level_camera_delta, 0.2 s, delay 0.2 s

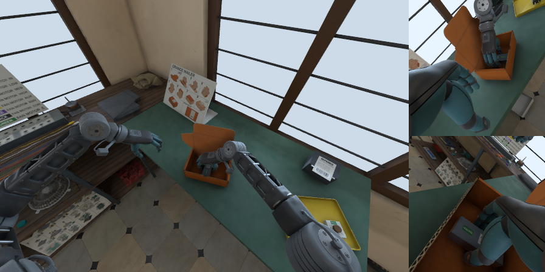R 15 656 330, -2 100 0, -97 -2 25, 53, tips 15 12 125, 21 80 125, 4 80 125, -13 80 122. L -239 497 328, 0 100 1, -91 0 -42, 60, tips 14 -10 124, 21 -84 125, 4 -84 125, -13 -84 121. Base. Camera 677, 0 76 65, 100 0 0

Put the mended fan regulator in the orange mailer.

R505453498500501500498t500501500i500501500m500501500r500500500 L500500500500500500501t500500500i500501500m500500500r500500500 B500500500
